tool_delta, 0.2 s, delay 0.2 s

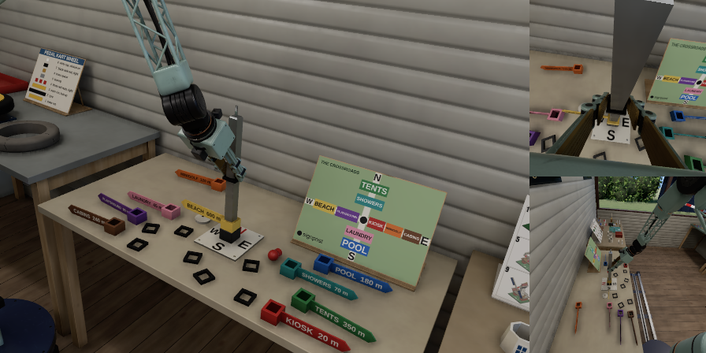R -55 578 1200, 34 76 55, 85 0 -53, 46. Camera 839, 4 44 90, 100 -8 0

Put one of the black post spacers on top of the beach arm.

R442501568499500500487
